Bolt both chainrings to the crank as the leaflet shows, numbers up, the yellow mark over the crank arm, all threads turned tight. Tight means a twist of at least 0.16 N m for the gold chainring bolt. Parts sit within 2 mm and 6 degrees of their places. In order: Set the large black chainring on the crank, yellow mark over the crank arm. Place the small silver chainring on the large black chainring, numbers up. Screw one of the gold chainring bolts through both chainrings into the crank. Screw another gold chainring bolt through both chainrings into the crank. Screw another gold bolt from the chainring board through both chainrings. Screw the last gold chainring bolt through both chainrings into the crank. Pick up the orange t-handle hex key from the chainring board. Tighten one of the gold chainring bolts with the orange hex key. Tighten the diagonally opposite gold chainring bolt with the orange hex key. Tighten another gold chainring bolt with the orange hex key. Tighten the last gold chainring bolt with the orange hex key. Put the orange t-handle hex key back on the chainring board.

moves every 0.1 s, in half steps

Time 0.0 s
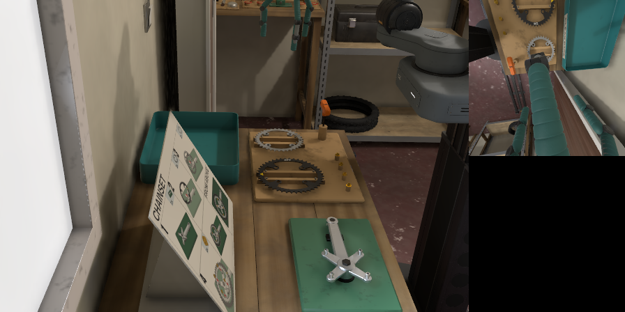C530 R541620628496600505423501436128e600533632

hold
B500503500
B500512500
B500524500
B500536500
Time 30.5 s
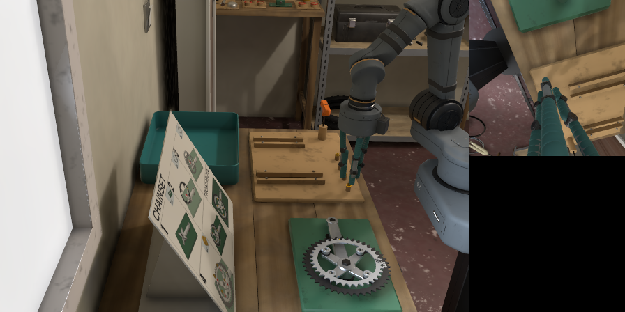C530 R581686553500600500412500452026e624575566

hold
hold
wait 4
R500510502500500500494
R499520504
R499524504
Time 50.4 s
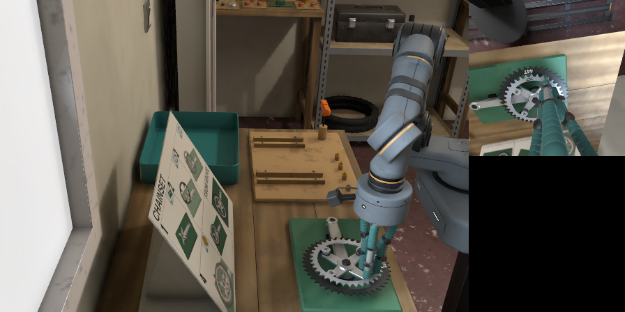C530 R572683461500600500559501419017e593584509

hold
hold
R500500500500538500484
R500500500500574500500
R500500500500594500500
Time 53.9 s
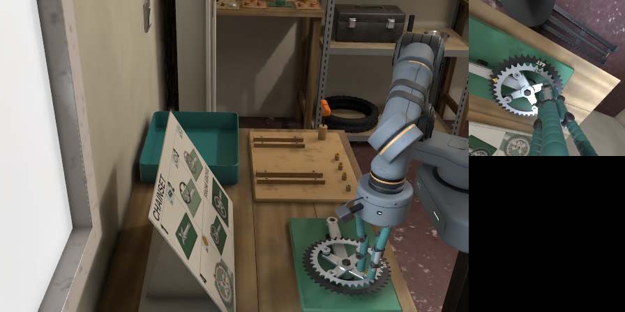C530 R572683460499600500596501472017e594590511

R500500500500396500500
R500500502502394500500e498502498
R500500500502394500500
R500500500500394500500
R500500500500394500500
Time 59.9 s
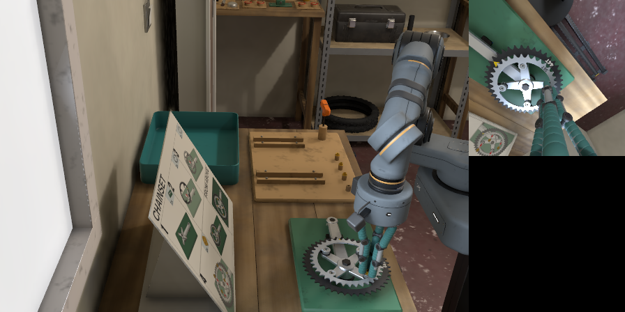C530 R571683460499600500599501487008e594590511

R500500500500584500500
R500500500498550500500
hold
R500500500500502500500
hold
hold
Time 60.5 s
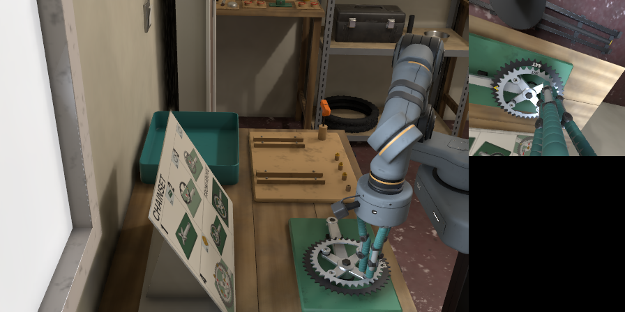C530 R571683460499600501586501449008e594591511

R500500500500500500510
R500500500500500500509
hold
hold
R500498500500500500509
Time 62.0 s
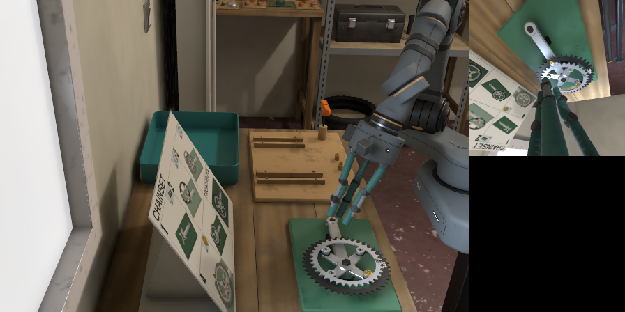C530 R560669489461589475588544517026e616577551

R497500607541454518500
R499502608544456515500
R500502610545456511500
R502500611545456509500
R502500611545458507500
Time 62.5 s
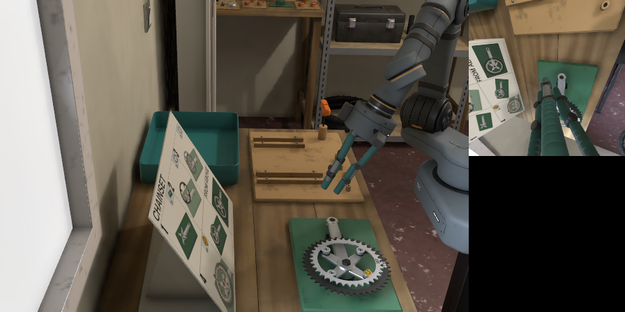C530 R560669519455589491562539568026e626575565

R505502609546460503500e537500520
R515502607544460493500e537500509
R526504605540460482500e531500506
R536508597532460472500e525500505
R544512586524460464500
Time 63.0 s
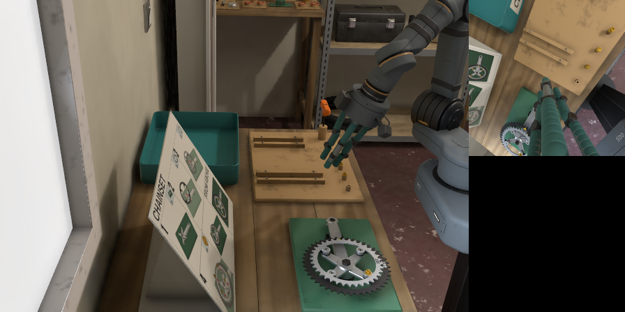C530 R565670547465593508530503595026e636575569

R552516578514460462500
R555524570504458460500
R553536564497458463500
R541552551492458470500
R527558536492466480500
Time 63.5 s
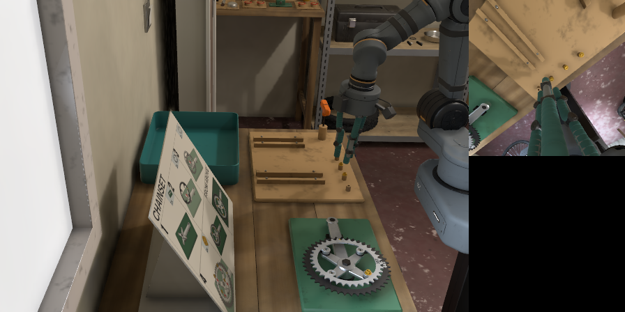C530 R579679565496600501491498600026e632575569

R513548517498480491500
R505530505
R502512498502498500500
R500502500
hold
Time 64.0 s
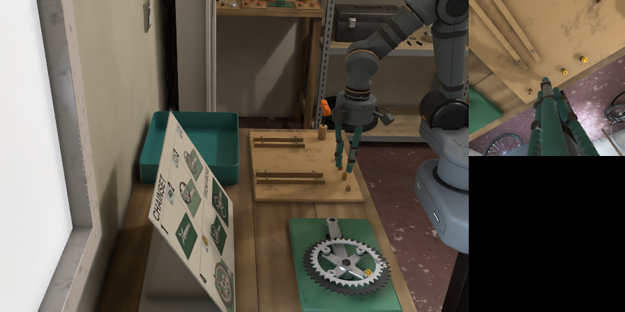C530 R581686567500600500482500598026e627576569

hold
hold
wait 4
R500510498500500500494
R498522498500500498500
R498526500
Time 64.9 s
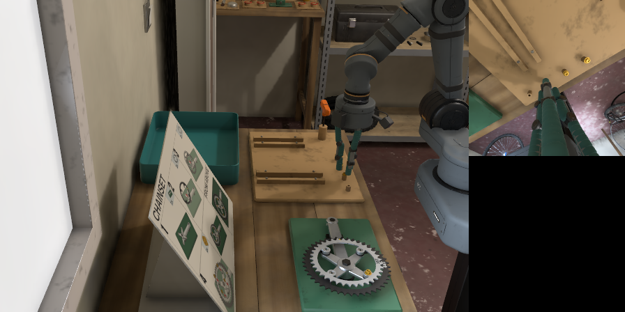C530 R581689567501600500482500598020e625576569

R498522500
R500512500502500500500
hold
hold
R500500500500500500480
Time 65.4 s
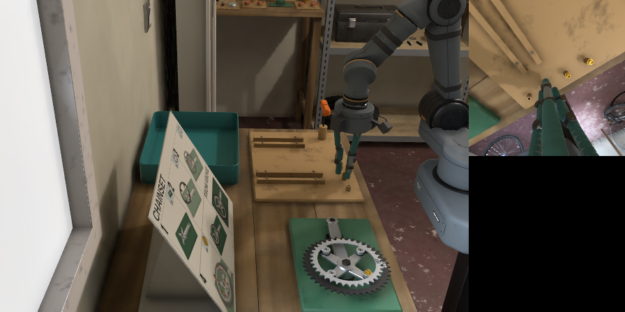C530 R581691567501600501482499598020e622577569

hold
hold
hold
hold
hold
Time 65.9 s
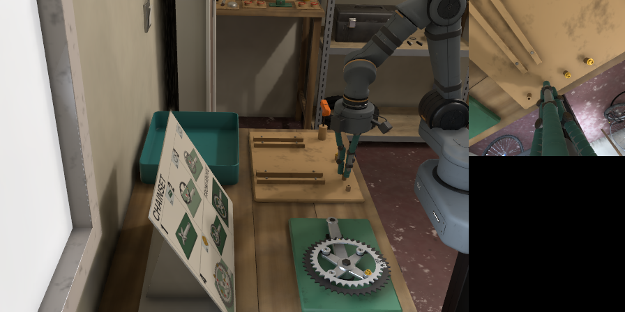C530 R581691567501600501482499598009e622577569

hold
hold
hold
hold
hold
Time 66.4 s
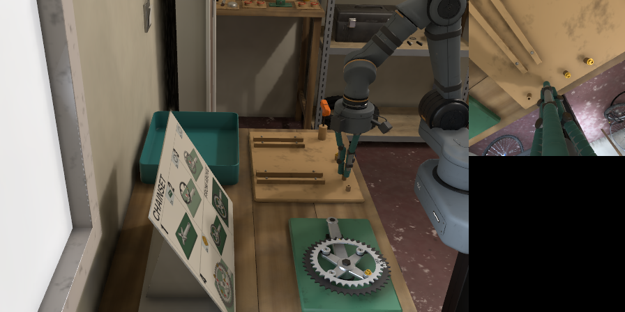C530 R581691567501600501482499598008e622577569

R500482500500498500500
R498462500500492502500
R485440493506468509500
R469428482517442518500
R450434464527426526500
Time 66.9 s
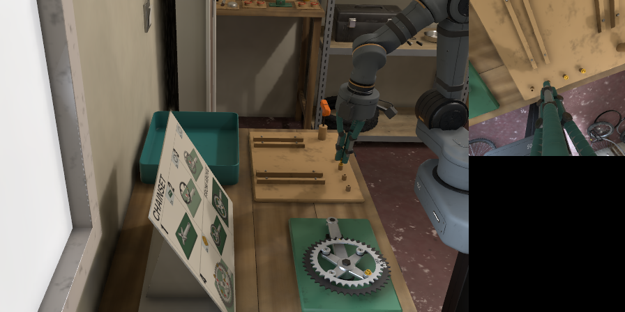C530 R576677565489599508454488588007e632575569

R437448449530420533500
R433464429530416535500e514500501
R440476414527412530500
R459484400523410519500
R469490390521408508500
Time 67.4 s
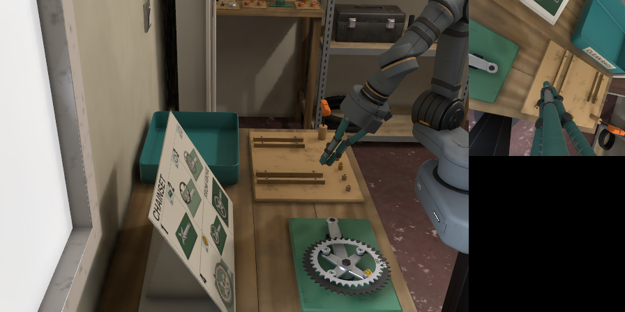C530 R561670543456590509413456521007e634575568

R482496388520408502500
R490498388520408500500
R494498389522408502500
R494500389524406503500
R498502389524406505500
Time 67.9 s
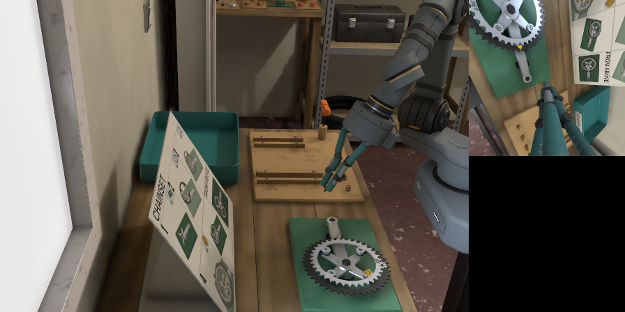C530 R558669512456589489433460438007e623575562

R503502393525408505500
R515504403527410495500
R529506416532414484500
R539510428535414476500
R546514436536416471500
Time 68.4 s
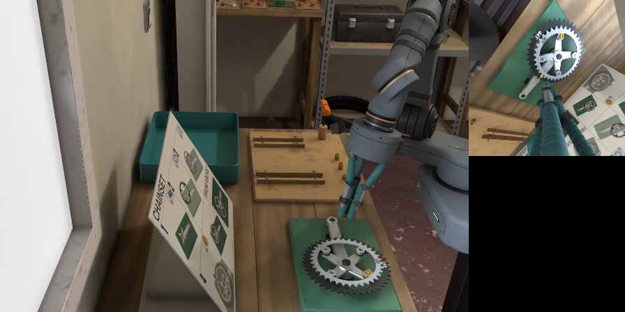C530 R565671489481597488501488401007e609576546

R543524439533420470500
R533536445527426475500
R519538465517450485500
R507534487505476495500
R500520500498492500500
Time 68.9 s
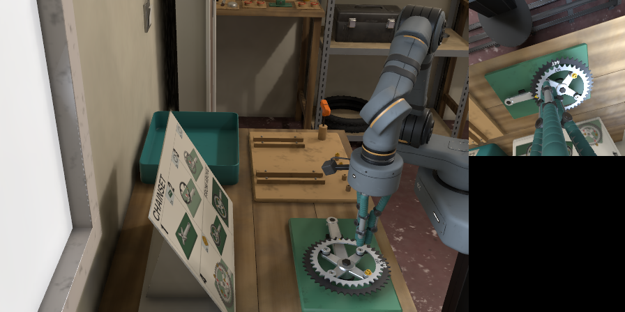C530 R572679479500600502545502411007e597580524

hold
hold
hold
hold
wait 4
R500502500
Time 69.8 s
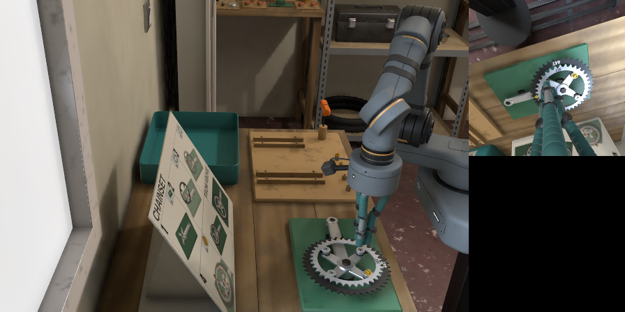C530 R571680479500600501545501411007e597580525

R500504500
R500508500
R500508500
R500508498
R500508498
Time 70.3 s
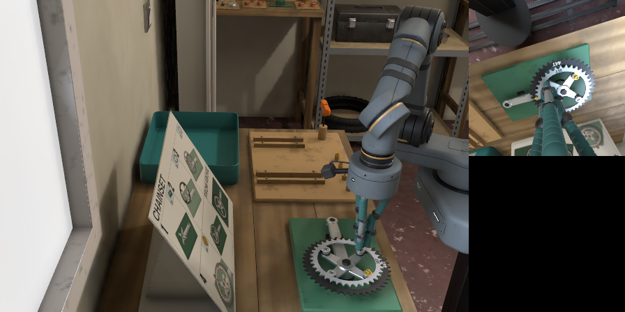C530 R571682479500600501545501411007e596580524

R500508500
R500508500
R500508500
hold
R500500500
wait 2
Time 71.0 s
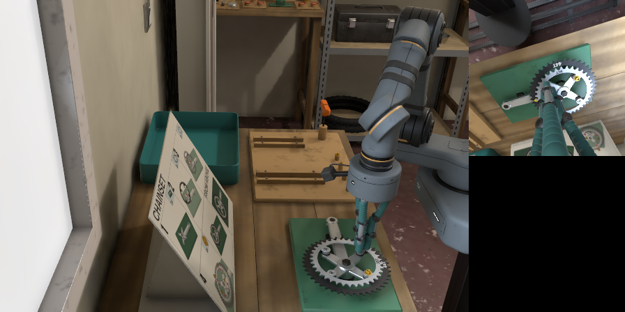C530 R572683479500600501545501411007e596581523

hold
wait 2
R500500500500534500500
R500500500500570500500
R500500500500592500500
R500500500500600500500
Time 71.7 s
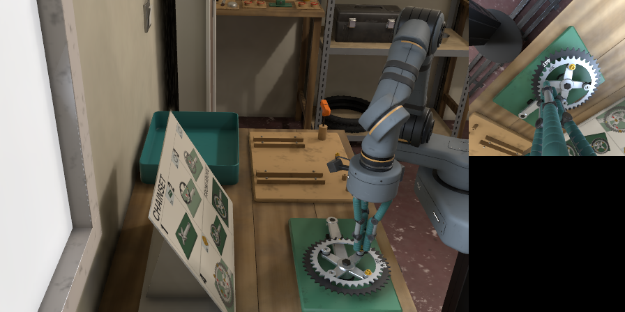C530 R572683479500600501493501400007e596581523

R500500500500604500500
R500500500500604500500
R500500500500604500500
R500500500500604500500
R500500500498606500500
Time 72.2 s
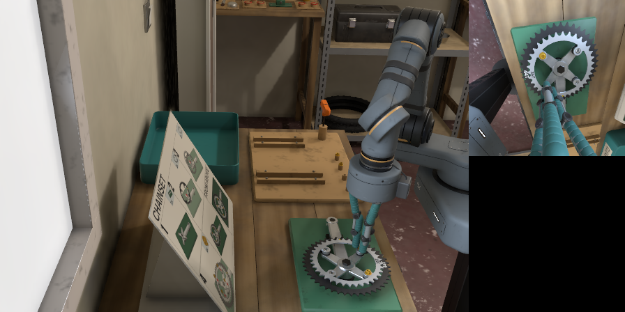C530 R572683479500600501413500451007e596581523

R500500500498606500500
R500500500500604500500
R500500500500604500500e501506504
R500500500498606500500
R500500500498606500500
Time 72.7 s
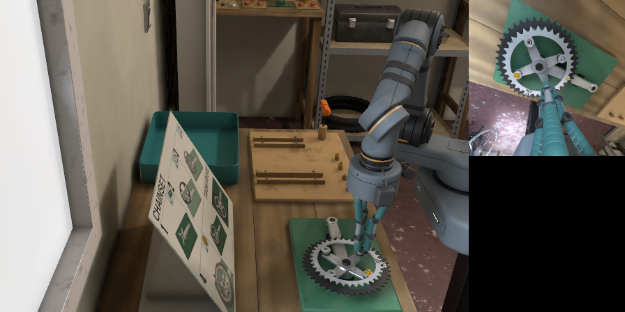C530 R572683479500600500412500547007e596582524

R500500500498604500500
R500500500498604500500
R500500500498606500500
R500500500498606500500
R500500500500606500500e504508501
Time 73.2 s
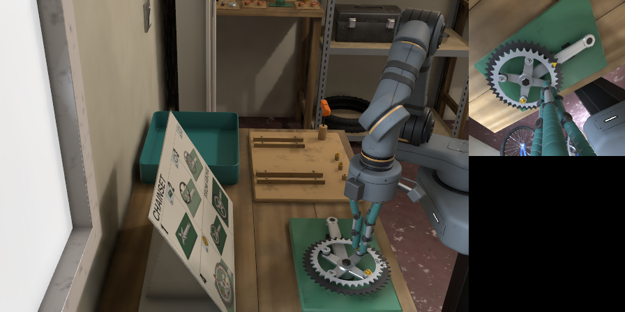C530 R572683479499600500491500600007e596582524

R500500500500604500500
R500500500498604500500
R500500500498606500500
R500500500498606500500
R500500500498604500500
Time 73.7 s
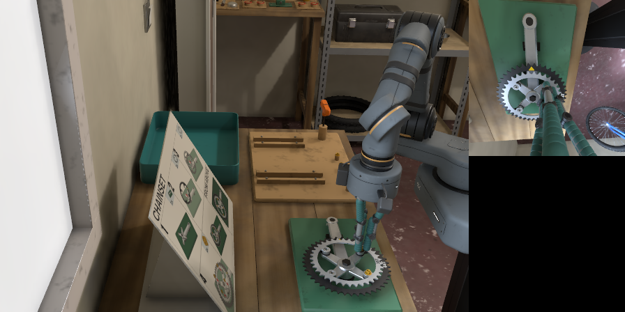C530 R572683479499600500578501562007e597583525

R500500500500604500500
R500500500500606500500
R500502502500606500500
R500502502500604500500
R500502502500596500500
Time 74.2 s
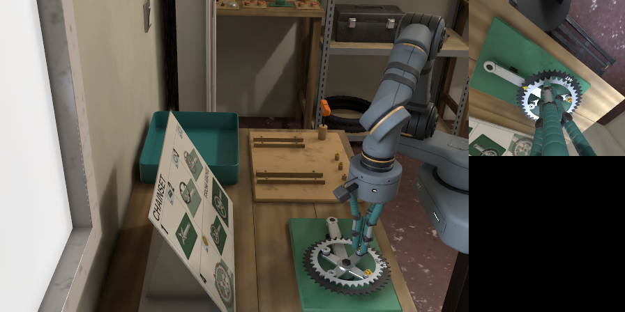C530 R572683479499600501595501469007e597584525

R500502502500578500510e504512501
R500500500500514500509
R500502500500448500500
R498502498500410500500
R498500500500396500500
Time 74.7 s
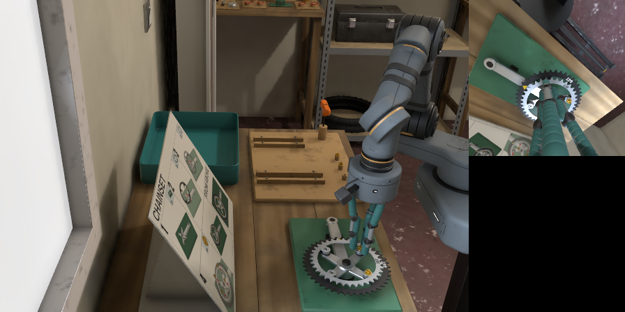C530 R571683479499600501600501493017e598585525

R500498500500392500500
R500500500500394500500
R500500500502394500500
R500500500502394500500
R500500500500392500500
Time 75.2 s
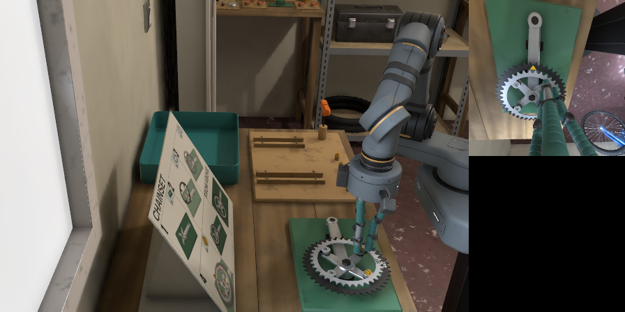C530 R571683479499600501559500581017e597583524

R500500500500392500500
R500500500500392500500
R500500500502394500500
R500500500502394500500
R500500500500394500500
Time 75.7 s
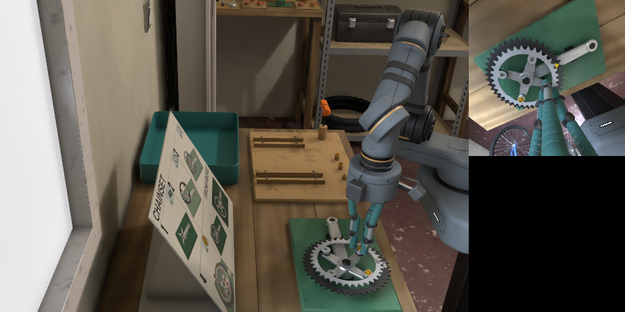C530 R571683479499600500462500593017e596582524

R500500500500394500500
R500498500502394500500
R500498500502392500500
R500500500500392500500
R500502500500394500500
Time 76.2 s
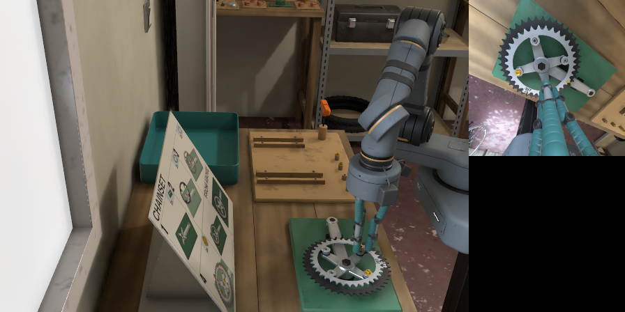C530 R572683479500600500401500517017e596581524

R500500500502394500500
R500500500502394500500
R500500500502392500500
R500500500500392500500
R500500500500394500500e500504502
